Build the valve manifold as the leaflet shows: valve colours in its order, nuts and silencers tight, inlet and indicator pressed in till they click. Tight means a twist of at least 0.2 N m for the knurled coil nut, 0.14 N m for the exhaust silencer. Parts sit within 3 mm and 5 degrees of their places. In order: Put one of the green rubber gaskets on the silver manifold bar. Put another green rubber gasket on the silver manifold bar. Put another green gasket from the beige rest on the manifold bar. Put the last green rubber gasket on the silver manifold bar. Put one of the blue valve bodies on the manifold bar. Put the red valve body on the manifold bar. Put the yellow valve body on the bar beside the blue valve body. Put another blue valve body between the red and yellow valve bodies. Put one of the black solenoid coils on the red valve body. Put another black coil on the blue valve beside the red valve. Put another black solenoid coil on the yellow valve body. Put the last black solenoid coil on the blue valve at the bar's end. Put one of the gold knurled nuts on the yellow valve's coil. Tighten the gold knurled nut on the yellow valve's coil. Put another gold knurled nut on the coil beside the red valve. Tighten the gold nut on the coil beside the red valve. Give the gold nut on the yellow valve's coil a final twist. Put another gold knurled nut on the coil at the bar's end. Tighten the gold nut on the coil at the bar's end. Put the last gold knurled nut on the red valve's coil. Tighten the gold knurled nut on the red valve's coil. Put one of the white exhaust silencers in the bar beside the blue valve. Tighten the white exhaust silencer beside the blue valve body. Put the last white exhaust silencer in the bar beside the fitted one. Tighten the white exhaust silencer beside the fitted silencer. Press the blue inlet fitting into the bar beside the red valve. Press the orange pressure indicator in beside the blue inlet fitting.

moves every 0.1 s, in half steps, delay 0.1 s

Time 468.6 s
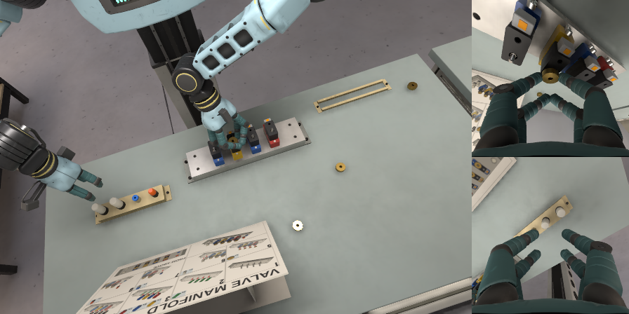C563 R388651305500600500406500535033t518476631i519525631m481525631r481476631e326593350 L479663336533590470568499573020t518518631i519482631m481493627r481506627e524572365

L502498502500488502500t500498499i500504499m500501500r500499500
L504498506500450502500t500501500i500499500m500499500r500501500
L504496508500408502500t500503500i500497500m500497500r500503500
L505496512498378500500t500505500i500495500m500495500r500505500
L503498514498366500500t500508500i500492500m500487502r500514502
L501498516500362500500i500495500m500486503r500514503
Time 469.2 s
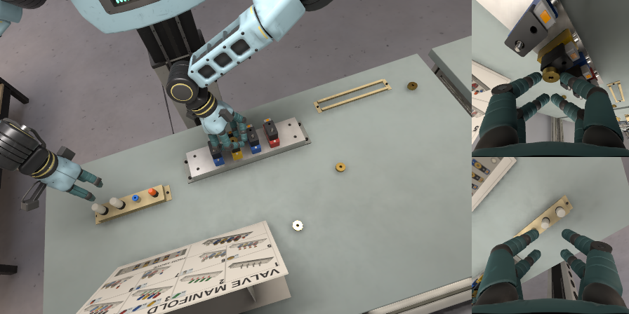C563 R388651305500600500406500535033t518476631i519525631m481525631r481476631e326593350 L480663337541590486532500595027t518522631i519479631m481491627r481509627e521575364

L499500516500360502500t500502500m500488503r500512503
L497500514500360502500t500499500m500492502r500507502
L497500512498362500500r500504501e512526509
L494500510500362500500e523522515
L492500508500362500500r500502500e533516521
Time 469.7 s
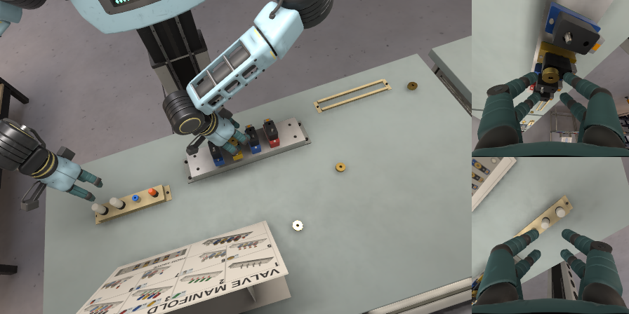C563 R388651305500600500406500535033t518476631i519525631m481525631r481476631e326593350 L479663341533590528435500576036t518526631i519474631m481476631r481524631e520584364

L490500506500360500500m500499500e545518530
L490498504498360500500
L492498502498360500500
L492500500498362502500
L492500498500362502500
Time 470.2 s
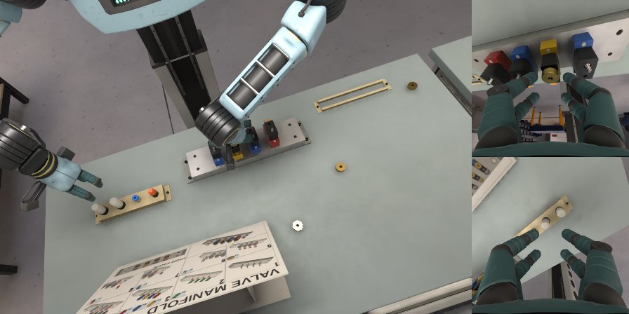C563 R388651305500600500406500535033t518476631i519525631m481525631r481476631e326593350 L476663342494590542401501484036t518526631i519474631m481474631r481526631e530587370

L492500496500362502500
L494498494500360502500
L496498492498360502500e559492569
L498498492498360502500e551484564
L500498492498360502500
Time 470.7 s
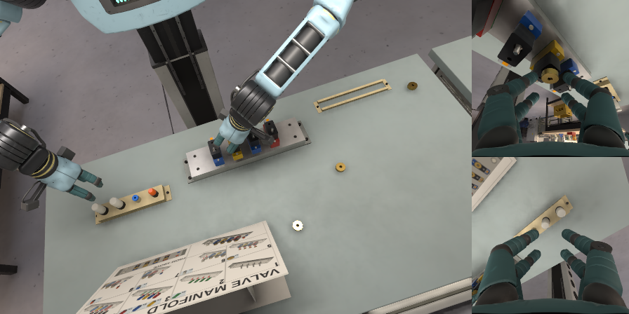C563 R388651305500600500406500535033t518476631i519525631m481525631r481476631e326593350 L474663340461591516463500407036t518526631i519474631m481474631r481526631e544588384

L502498492498360502500
L502498494498362502500
L504500494498362504500
L506502494498360504500
L508502496498358502500e480556491
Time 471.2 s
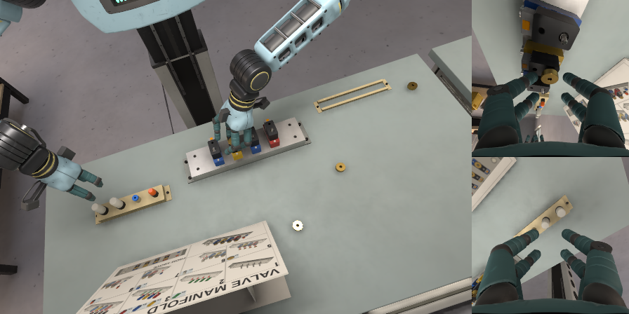C563 R388651305500600500406500535033t518476631i519525631m481525631r481476631e326593350 L474663337467591474560499420036t518526631i519474631m481474631r481526631e550587394

L508500496498366502500e467554473
L506498498496404500500
L504498498496448500500
hold
hold
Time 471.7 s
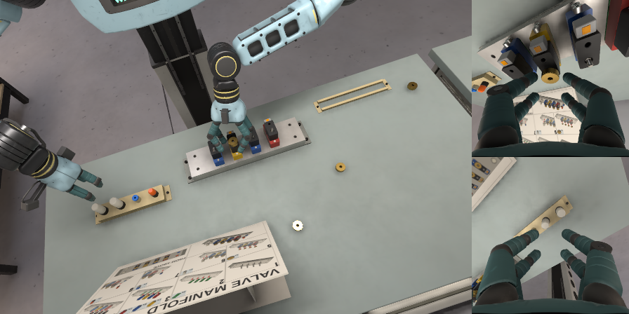C563 R388651305500600500406500535033t518476631i519525631m481525631r481476631e326593350 L476663335494590457599500487036t518526631i519474631m481474631r481526631e546596391

hold
Lt500494500i500505500m500506500r500495500
L500498504502504498500t500488500i500512500m500512500r500488500
L500498502502512500500t500488500m500512500
L498498502502526500500t500499500i500503500m500502500r500497500
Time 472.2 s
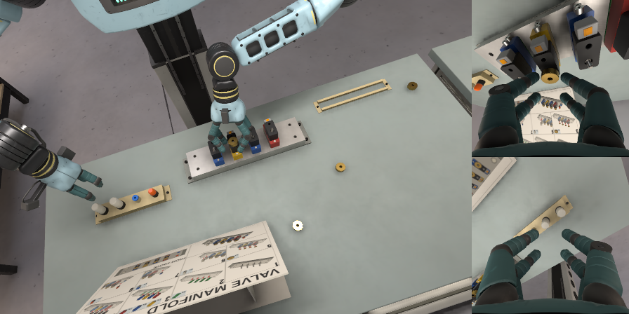C563 R388651305500600500406500535033t518476631i519525631m481525631r481476631e326593350 L476663335496590456600500491026t518520631i519478631m481479631r481522631e546597391

L496500504500554500500t500497498i500505498m500504498r500497498
L494500506500582500500t500493496i500511495m500508496r500492496
L492500508500610500500t500491496i500514494m500511495r500489495e525450515
L492500508502626500500t500492497i500513495r500492497
L494498510500636500500t500490497i500514495m500506498r500494498
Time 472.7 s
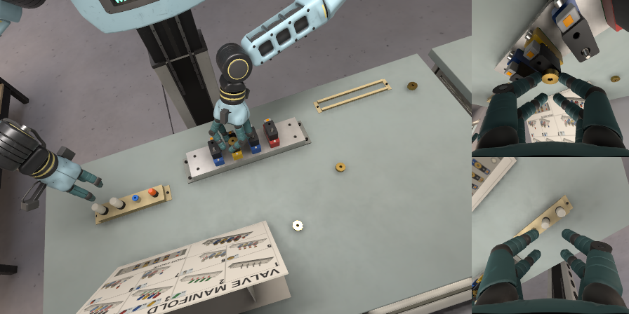C563 R388651305500600500406500535033t518476631i519525631m481525631r481476631e326593350 L475664336479590463587499450020t519518630i519481631m481490628r481510628e549592394

L497496512500638500500
L499496512500640502500r500498500
L499498512502640502500
L503498514502640502500
L505498514502640502500
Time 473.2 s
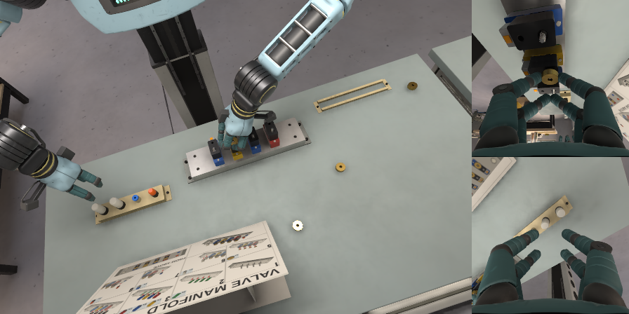C563 R388651305500600500406500535033t518476631i519525631m481525631r481476631e326593350 L473664338458591498504500400020t518517630i519481631m481494627r481507627e548586389

L507498514502640500500
L507498512502642500500
L509498512500642500500e427494429
L510498510500640500500
L512498507500640500500
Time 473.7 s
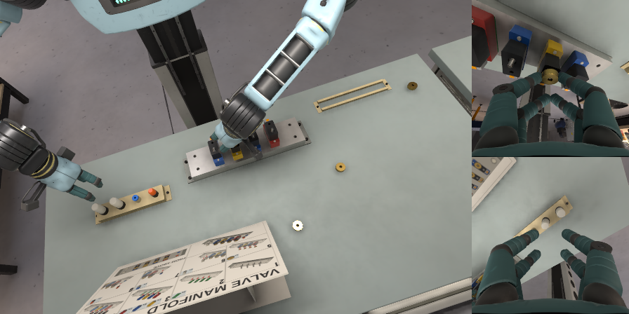C563 R388651305500600500406500535033t518476631i519525631m481525631r481476631e326593350 L475664341477590537416501446020t518517630i519481631m481494627r481507627e536587375

L514498503500640500500
L514498501500640500500
L514498499500638498500
L512498497500638498500
L510498494500638498500
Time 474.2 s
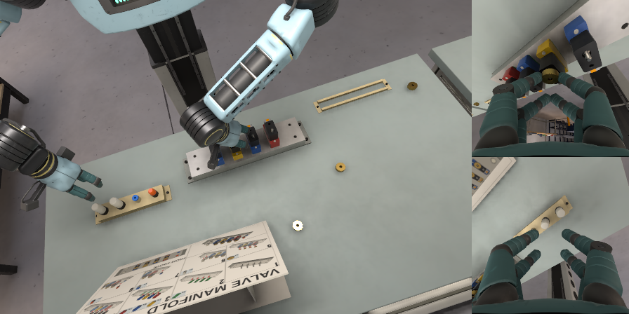C563 R387651305500600500406500535033t518476631i519525631m481525631r481476631e326593350 L478664342519590539410500544020t519518630i519481631m481494627r481507627e523585365

L508498492500640500500
L508498492500640500500
L504498490500640500500
L502498490500638498500e510454502
L500498490502638498500e518454507
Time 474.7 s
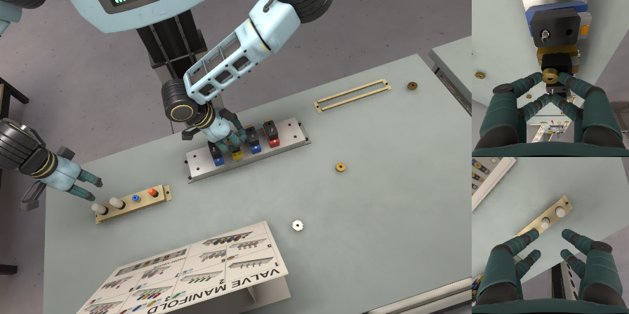C563 R388651305500600500406500535033t518476631i519525631m481525631r481476631e326593350 L480664339543590503492500600020t519518631i519482631m481494627r481507627e519579363

L498498492502630500500e525454513
L498498494502592500500
L498498498500548500500
L500498500500516500500
hold
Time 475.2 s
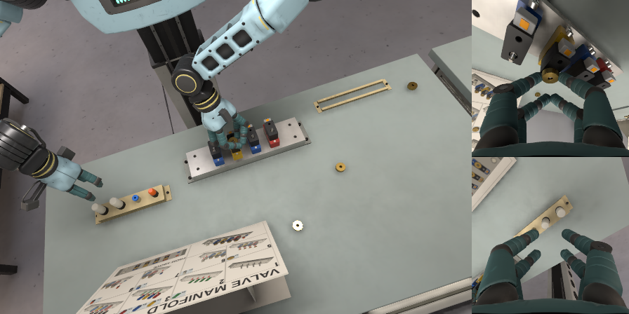C563 R388651305500600500406500535033t518476631i519525631m481525631r481476631e326593350 L479664336533590471567500574020t519518631i519482631m481494627r481507627e523571365

hold
L502500502500496500500t500493498i500511496m500501499
L502500502500486500500t500498500i500504499m500501500r500499500
L504498506500452502500t500501500i500499500m500499500r500501500
L504496508498414502500t500503500i500497500m500497500r500503500
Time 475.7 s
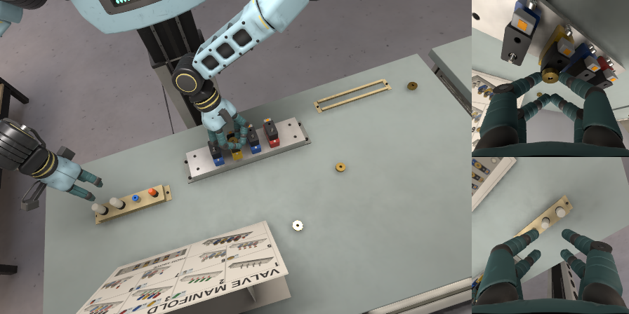C563 R388651305500600500406500535033t518476631i519525631m481525631r481476631e326593350 L479664336533590471567499574021t519518631i519481631m481493627r481507627e523571365

L505496512498384502500t500505500i500495500m500495500r500505500
L503498514500372500500t500508500i500493500m500486502r500513502
L501500514500368500500t499507500i500495500m500486503r500514503
L499502514500368500500t499502500m500488503r500512503
L499502514500368500500t500499500m500492502
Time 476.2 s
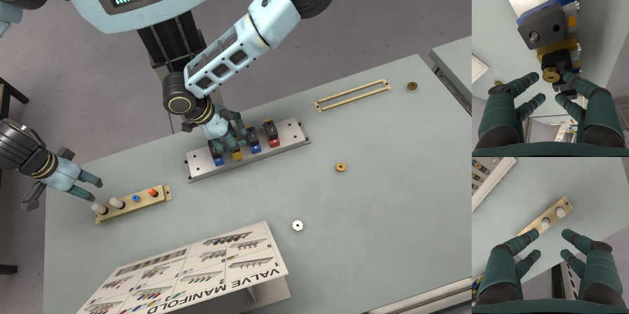C563 R388651305500600500406500535033t518476631i519525631m481525631r481476631e326593350 L480663338544590498505500600034t519526631i519475631m481485628r481516629e519578363

L497502514500374500500r500504501
L498500510500410500500
L500500506
Lr500501500
L500500502498498500500
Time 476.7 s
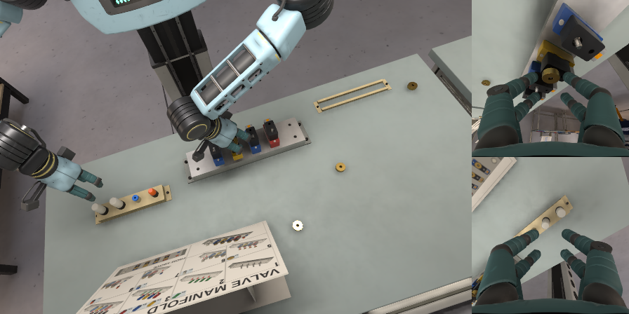C563 R388651305500600500406500535033t518476631i519525631m481525631r481476631e326593350 L479663341530590532427500568036t519526631i519474631m481475631r481525631e520584364

hold
hold
L502500504
L502500506
hold
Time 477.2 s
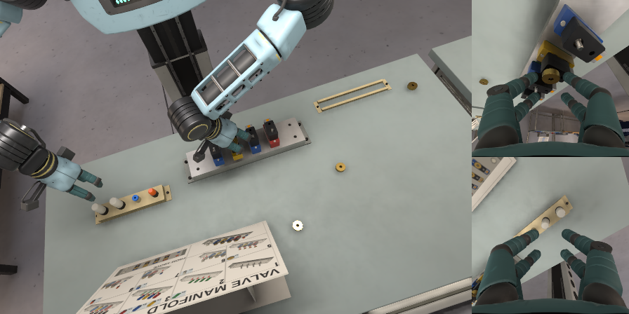C563 R388651305500600500406500535033t518476631i519525631m481525631r481476631e326593350 L479664341530590532426501567036t519526631i519474631m481475631r481526631e520584364

hold
hold
Lt500494500i500506500m500505500r500494500
Lt500488500i500512500m500511500r500488500
Lt500488500m500511500r500488500
Lt500498499i500503499m500503499r500497499
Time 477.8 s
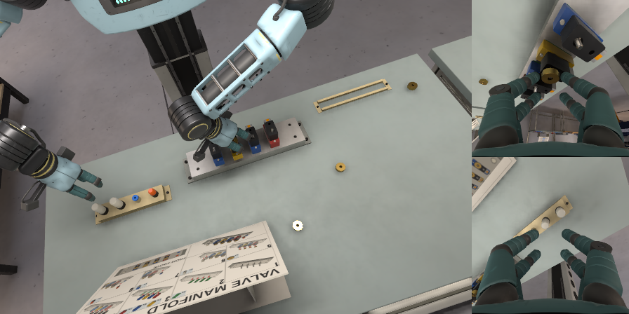C563 R388651305500600500406500535033t518476631i519525631m481525631r481476631e326593350 L479664341530590532426501567030t519523631i519476631m481477631r481523631e521584364

Lt500495497i500509496m500506497r500494497
Lt500492497i500513495m500509497r500491496
Lt500489498i500515496m500511497r500489497
Lt500489497i500515495r500491497
Lt500488496i500516495m500506498r500494498
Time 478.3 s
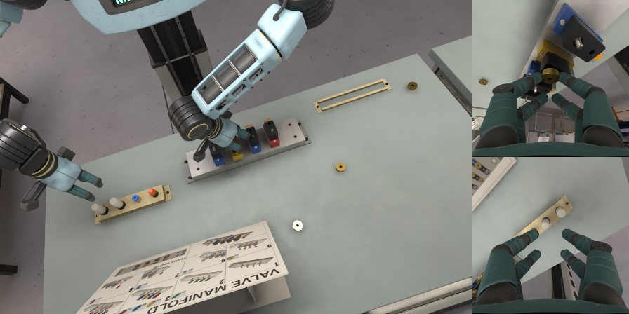C563 R388651305500600500406500535033t518476631i519525631m481525631r481476631e326593350 L479664342530590532426500567020t519518631i519481631m481491628r481508628e521584364

Li500518494m500505498r500495498
Lt500491497i500514495m500504498r500496498
L502500502500498500500t500497499i500505498m500501499r500499499
Lt500501500i500499500m500499500r500501500
L502502504t500503500i500497500m500496500r500504500
L502502504500502500500t500505500i500495500m500495501r500505501
Lt500509500i500491500m500486502r500514502
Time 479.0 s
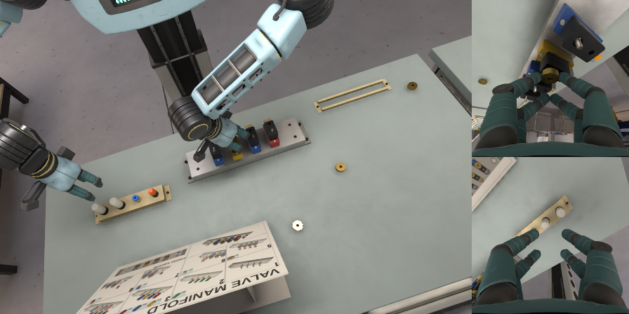C563 R388651305500600500406500535033t518476631i519525631m481525631r481476631e326593350 L479664342529590532425500567023t519519631i519480631m481492628r481508627e521584364

Lt500510500i500495500m500486503r500514503
Lt500509500m500488502r500512502
Lt500501500i500501500r500508502
Lt500497500m500496501
L502498502
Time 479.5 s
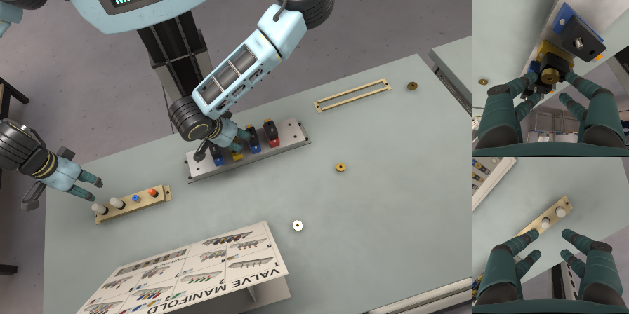C563 R388651305500600500406500535033t518476631i519525631m481525631r481476631e326593350 L479664342530590532426500567040t519529631i519473631m481476630r481523630e521584364

hold
L504498504
L502498504498500502500
hold
hold
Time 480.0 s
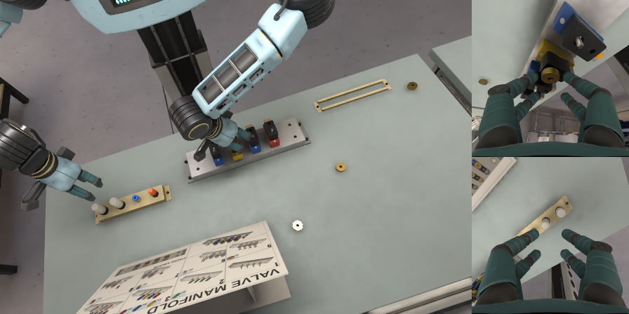C563 R388651305500600500406500535033t518476631i519525631m481525631r481476631e326593350 L479664342530590532426500567036t519526631i519474631m481474631r481525631e521584364

L502500502500500500500
hold
hold
Lt500494500i500507500m500506500r500494500
Lt500488500i500513500m500512500r500488500
Lt500488500i500513500m500512500r500488500
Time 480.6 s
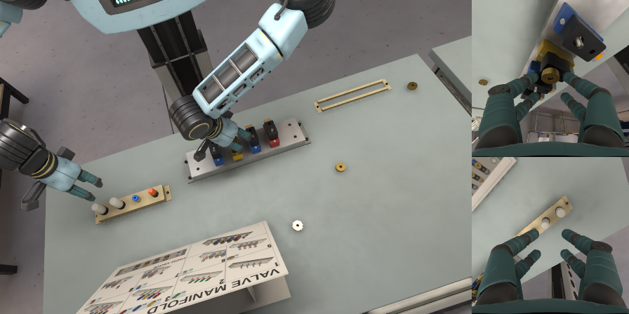C563 R388651305500600500406500535033t518476631i519525631m481525631r481476631e326593350 L479664342529590532426500567035t519526631i519474631m481474631r481525631e521584364

Lt500497499i500504499m500504499r500496499
Lt500493496i500515493m500511494r500489494
Lt500485492i500528485m500522488r500478488
Lt500482492i500529484m500523487r500477487
Lt500488496i500519492m500507497r500493497
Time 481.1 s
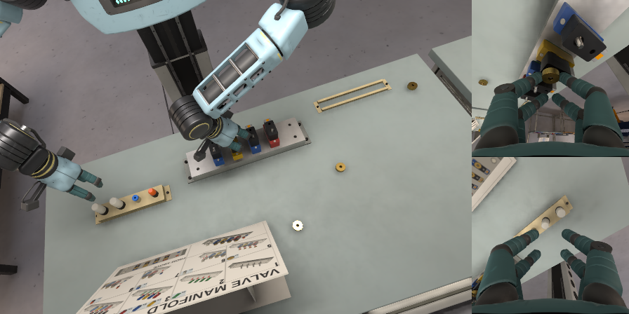C563 R388651305500600500406500535033t518476631i519525631m481525631r481476631e326593350 L479664342529590532426500567020t519519630i519483631m481493627r481507627e521584364

Lt500492498i500513495m500501500r500499500
Lt500490496i500517492m500504498r500496498
Lt500487495i500521490m500508496r500492496
Lt500492497i500514494m500502499r500498499
Lt500494498i500511496m500501499r500499499
L502500504500498500500t500498500i500504499m500501500r500499500
L502500504500496500500t500501500i500499500m500499500r500501500
L502500504500498500500t500503500i500497500m500497500r500503500
L502500502500502500500t500505500i500495500m500495500r500505500
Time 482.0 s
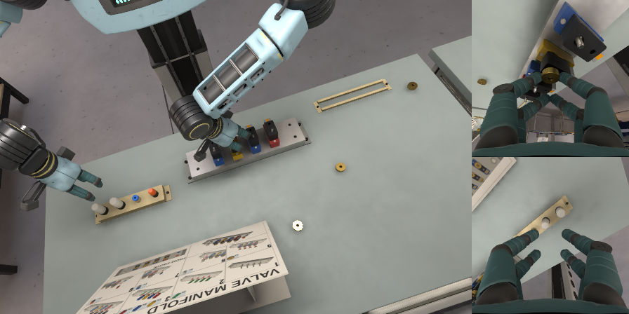C563 R388651305500600500406500535033t518476631i519525631m481525631r481476631e326593350 L479664342529590532425500566023t519520630i519481631m481492627r481507627e521584364

Lt500508501i500493500m500487503r500513503
Lt500509501i500495500m500486503r500514503
L500500504t499508501m500488503r500512503
Lt499500500r500508502
Lt500497500m500496501
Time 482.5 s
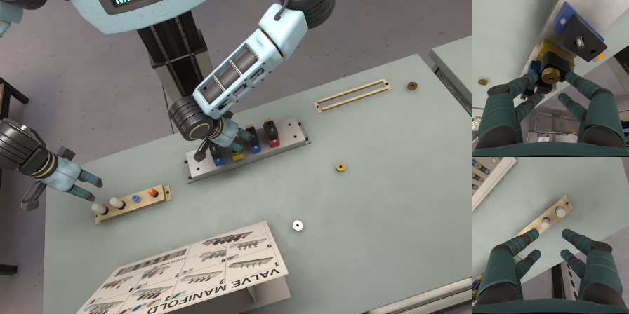C563 R388651305500600500406500535033t518476631i519525631m481525631r481476631e326593350 L479664342529590532426500567039t519530631i519474631m481478630r481522630e521584364

Lm500497501r500503501
L502500504
hold
Lt500499500
L502500504
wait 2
Lt500489500i500512500m500512500r500488500
hold
Lt500488500i500512500m500512500r500488500
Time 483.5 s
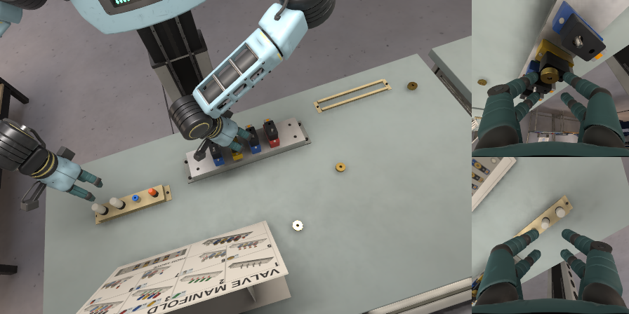C563 R388651305500600500406500535033t518476631i519525631m481525631r481476631e326593350 L479664342529590532426500567033t519525631i519476631m481476631r481524631e521584364

Lt500494500i500500499m500505500r500494500
Lt500499499i500505498m500501499r500498499
Lt500490496i500518493m500512494r500488494
Lt500482492i500530486m500524487r500476487
Lt500477489i500537480m500529482r500471482
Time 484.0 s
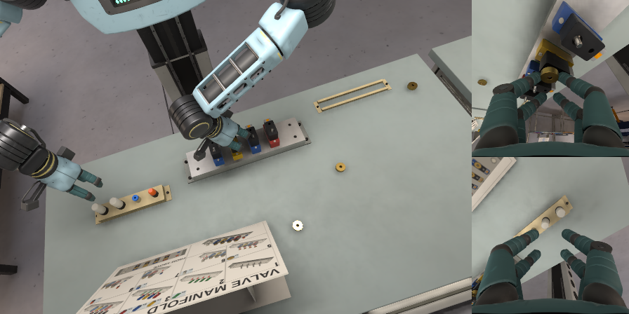C563 R388651305500600500406500535033t518476631i519525631m481525631r481476631e326593350 L479664342529590532426500567021t519518631i519481631m481489630r481511630e521584365

Lm500523485r500477485
hold
hold
L502502500500536500500
L504502498500572500500
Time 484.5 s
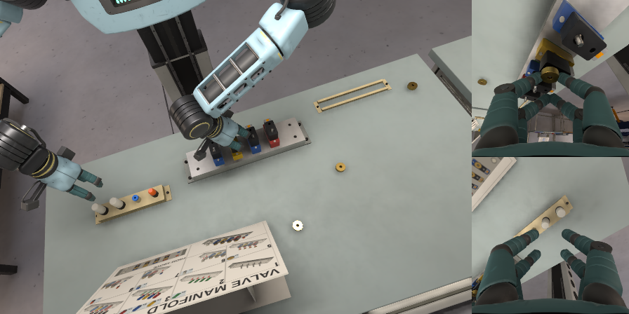C563 R388651305500600500406500535033t518476631i519525631m481525631r481476631e326593350 L479664342529590532426500568018t518516630i519482631m481495627r481505627e521584365

L506502496500602498500
L504500494500604498500
L500500494500576500500
L494500496500542502500
hold
